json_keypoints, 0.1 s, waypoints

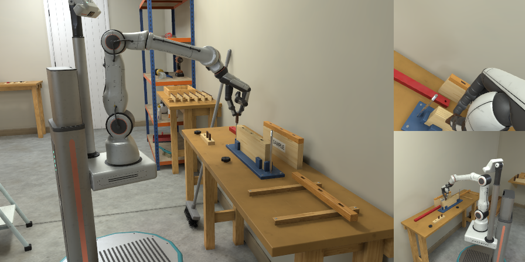R 565 -187 196, 0 1 -100, 94 -34 -1, 0, tips 21 55 176, 23 79 178, 9 64 88, -15 60 79, -31 60 72. Base. Camera -338 -1493 511, 45 86 -25, 88 -47 -2
{"arm": {"points": [565.6, -187.9, 315.6, 555.7, -183.5, 195.7, 574.5, -190.3, 195.5], "thumb": [20.6, 54.8, 176.0], "index": [23.0, 79.0, 177.9], "middle": [9.2, 64.4, 88.4], "ring": [-14.6, 60.4, 79.4], "little": [-31.5, 59.9, 72.0]}, "base": [0.0, 0.0, 0.000]}

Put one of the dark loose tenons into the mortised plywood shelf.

{"arm": {"points": [566.9, -187.0, 313.1, 557.3, -182.8, 193.1, 576.6, -190.0, 193.1], "thumb": [22.2, 64.3, 173.2], "index": [25.1, 69.7, 174.5], "middle": [9.2, 64.5, 88.5], "ring": [-14.8, 60.0, 79.5], "little": [-30.9, 59.8, 71.8]}, "base": [0.1, 0.1, 0.000]}
